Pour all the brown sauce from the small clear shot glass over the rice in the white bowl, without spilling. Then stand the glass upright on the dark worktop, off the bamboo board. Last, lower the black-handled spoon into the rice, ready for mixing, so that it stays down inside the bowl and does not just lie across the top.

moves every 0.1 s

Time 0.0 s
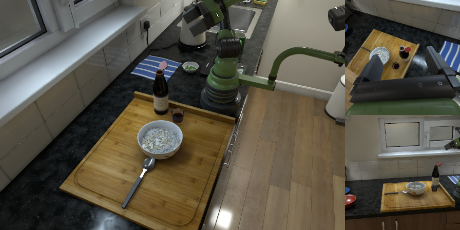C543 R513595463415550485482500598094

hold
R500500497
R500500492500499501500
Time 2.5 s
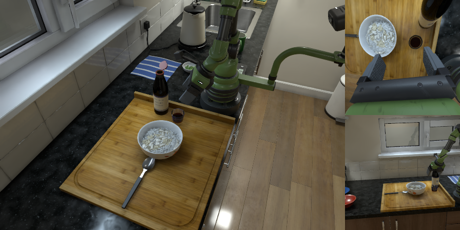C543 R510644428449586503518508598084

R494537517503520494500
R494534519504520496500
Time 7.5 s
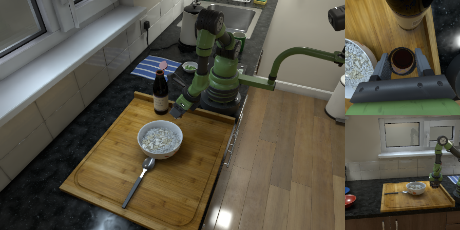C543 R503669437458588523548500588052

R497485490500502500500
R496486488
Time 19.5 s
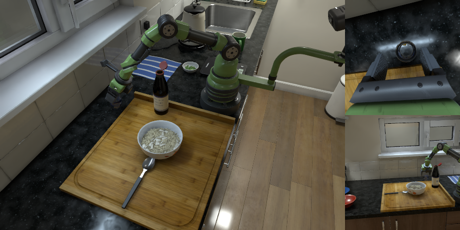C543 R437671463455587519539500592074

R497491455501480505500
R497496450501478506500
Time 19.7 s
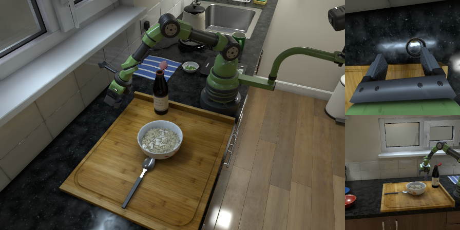C543 R437668454450585514527500596074

R498498448500478506497
R500499446500478506500
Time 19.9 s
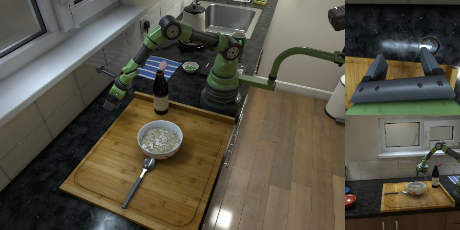C543 R436667446445583508514500599071

R501498445499478506495
R504498444499477505500
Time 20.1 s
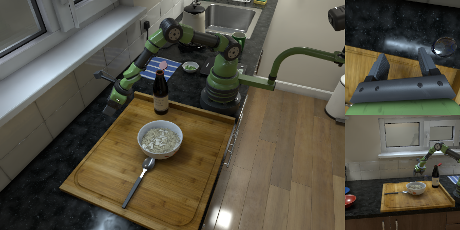C543 R437667436442581500501500600066

R506498444498477505496
R509498444498477505500
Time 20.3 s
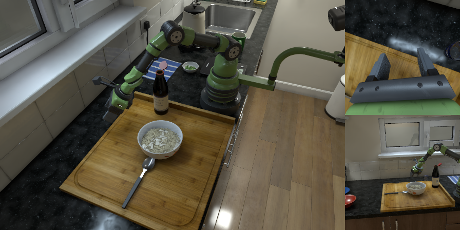C543 R437667427440580492488501599062

R511498444497477505495
R514498444497477504500
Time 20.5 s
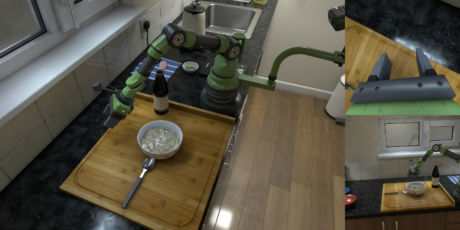C543 R439667417439578483475502597057

R516498444497477504495
R519498444497477503500
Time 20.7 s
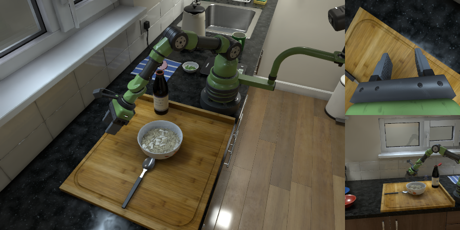C543 R442666408441576474462502592052

R521499445497477503495
R523499446497477503500
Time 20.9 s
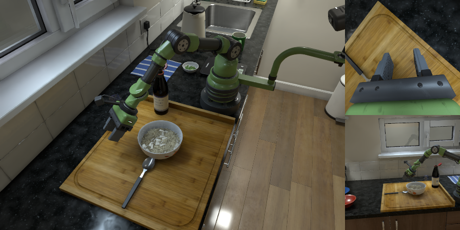C543 R445666398444575465450503586047

R525498447497477503495
R527498448498477502500
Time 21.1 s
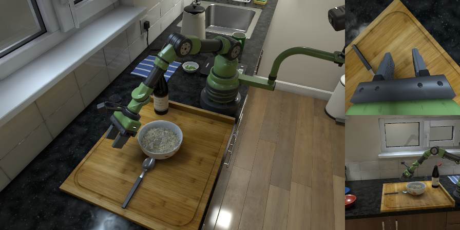C543 R450666389448573456438503579042

R529498449498477502496
R530499451499477502500
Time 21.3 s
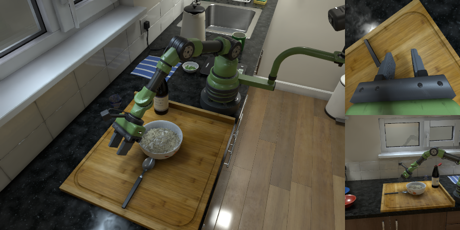C543 R455666381453572449428503570038

R532499453500477502500
R531499456500478502500
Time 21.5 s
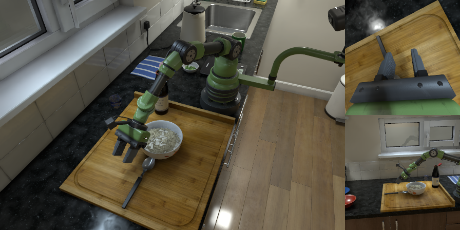C543 R460666373459571442420502559038

R530499460500479502500
R523499469500484501500
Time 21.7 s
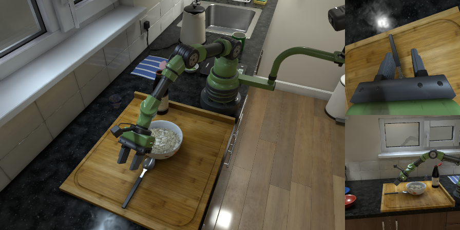C543 R465665365466571438413501549038

R516500479500489501500
R508500489500494501500
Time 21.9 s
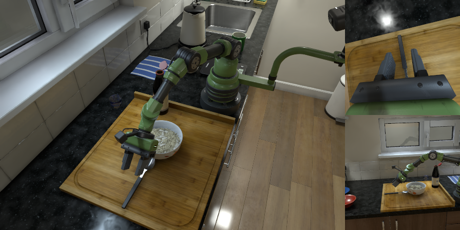C543 R469665361471571436409500542038

hold
hold
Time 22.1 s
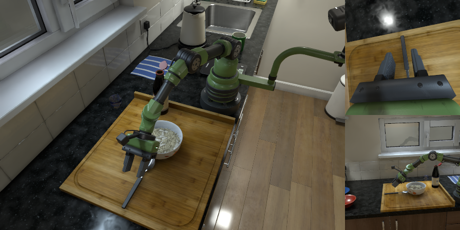C543 R469665360472570435408500540038

hold
hold
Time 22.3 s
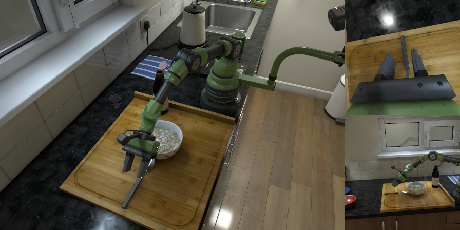C543 R469665360472570435408500539038

R499503498500500500497
R498506496500500500495
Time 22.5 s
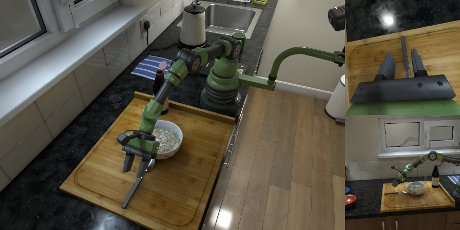C543 R469665360472570435408500540037

R497511494
R496514493
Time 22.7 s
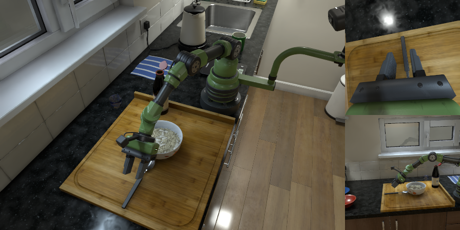C543 R469667359472570435408500539033

R496521494501500500500
R497527496
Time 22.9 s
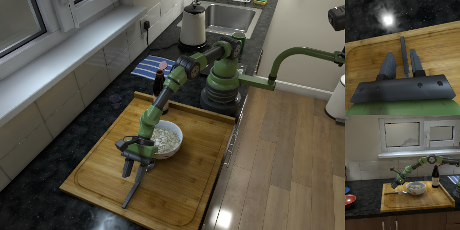C543 R468670358472571435408500539033

R499530498
R499528499
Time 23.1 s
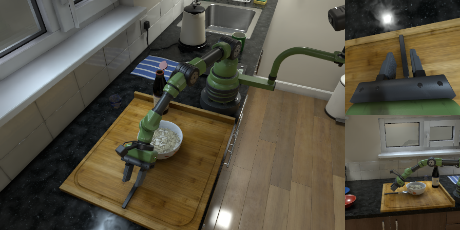C543 R468675357472571435408499539033

R500522499
R500515500
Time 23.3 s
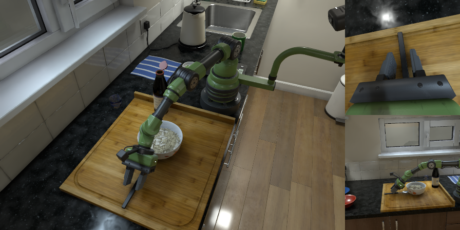C543 R468680357472571435408499539033

hold
hold
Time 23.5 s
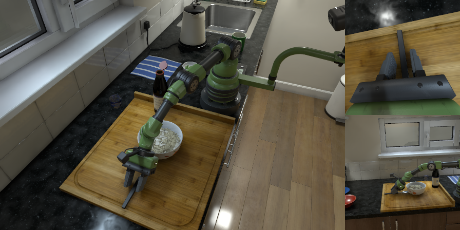C543 R468681357472571435408499539033

hold
R500500500500500500493
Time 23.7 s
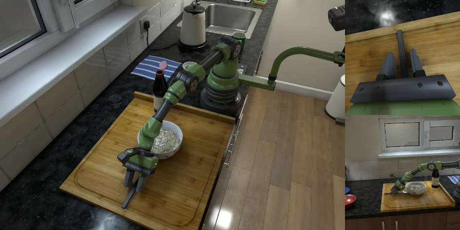C543 R468681357472571435408499539033

hold
R500500500500500500493
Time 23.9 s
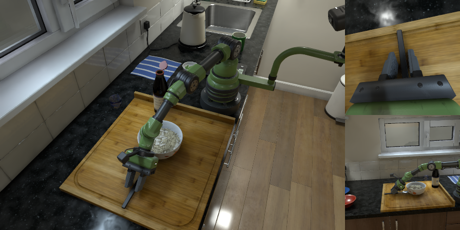C543 R468681357472571435408499539026

hold
R500500500500500500493
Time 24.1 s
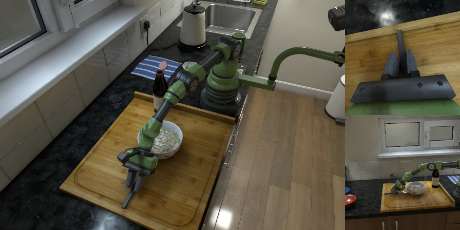C543 R468681357472571435408499539020

hold
R500500500500500500494
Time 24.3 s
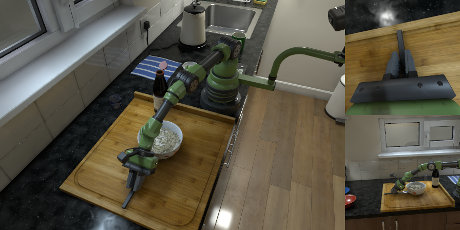C543 R468682357472571435408499539014

hold
hold
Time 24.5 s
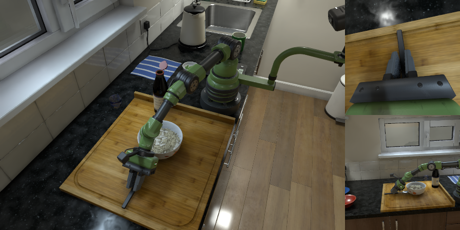C543 R468682357472571435408499539014

hold
hold
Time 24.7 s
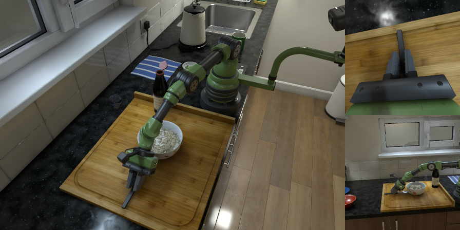C543 R468682357472571435408499539014

hold
hold
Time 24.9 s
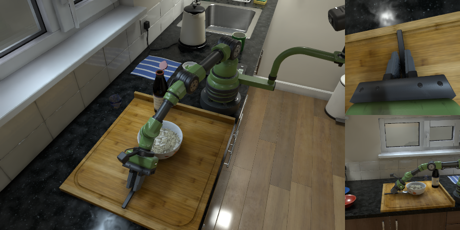C543 R468682357472571435408499539014

hold
R504498497
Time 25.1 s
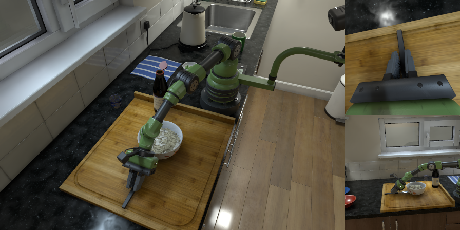C543 R468682357472571435408499539014

R510495492
R524490483500497500500
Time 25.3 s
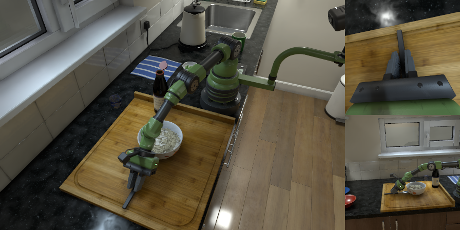C543 R469681356472571435408499539014

R535485475500494500500
R542478472500490499500
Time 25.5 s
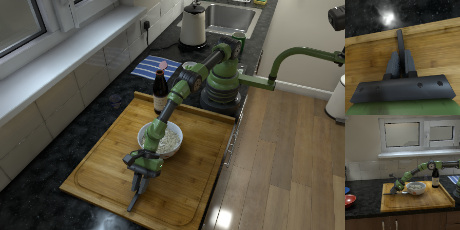C543 R474679353473571434407499537014

R540472473500486499500
R529471482500484499500
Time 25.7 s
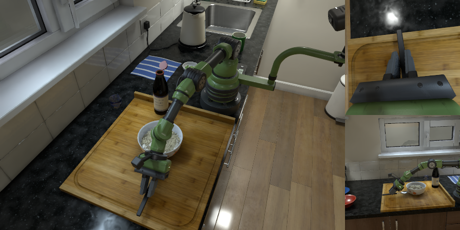C543 R481674348478571433405500530014

R518473494500483500500
R509476504500484500500
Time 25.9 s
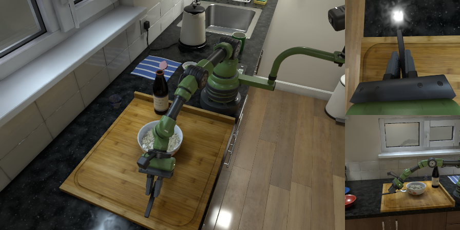C543 R485670346485571431402500521014

R507478509500485500500
R508480512500485500500
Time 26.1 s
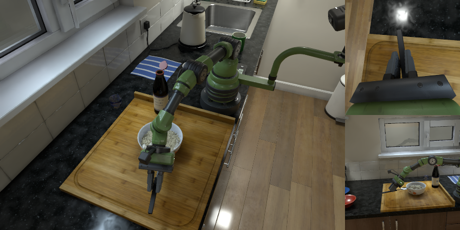C543 R486666347491571430401500512014

R509481515500485500500
R510483519500484500500
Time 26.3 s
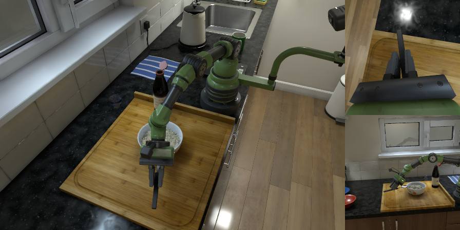C543 R488663350497571430400499503014

R512485522500483499500
R514488524500482499500
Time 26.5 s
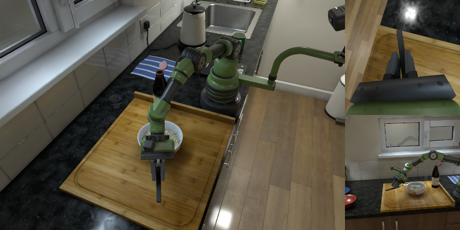C543 R490660353504571430400500494014

R514491526499482499500
R514495526498484499500
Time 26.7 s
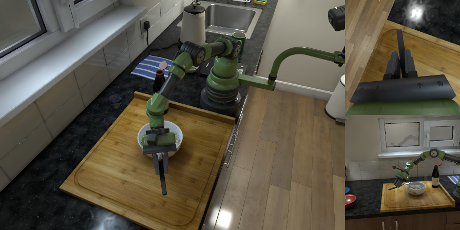C543 R492658357512571430401500483014

R513498525496485499500
R513499524495486498500
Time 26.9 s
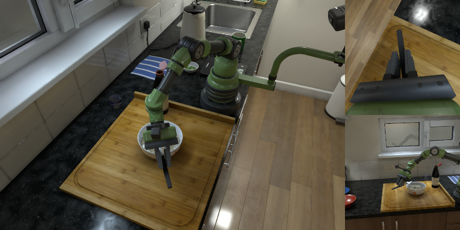C543 R494657362519569430403500474014

R513499525493486498500
R513500526491487496500
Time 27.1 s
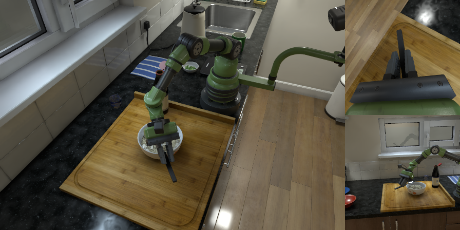C543 R496657366525566429406500467014

R513500527489487495500
R512500525487489494500
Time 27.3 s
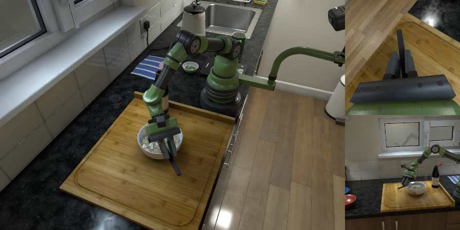C543 R499657370532561428409500460014

R510499522486491493500
R507500515488494494500
